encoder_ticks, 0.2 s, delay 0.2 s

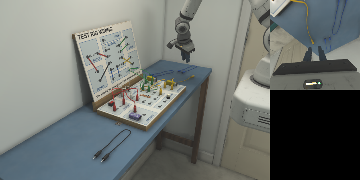R joints 25 40 112 -55 29 -37, 502 -305 952, -2 -43 -90, 88 -43 19, 22. Torso joints 613. Base. Camera 91 908 1346, 48 -77 -43, -85 -53 0
2334,2505,3323,1419,2376,1623,22,613,0,0,2048

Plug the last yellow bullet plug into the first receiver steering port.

2327,2558,3297,1348,2424,1595,22,613,0,0,2048
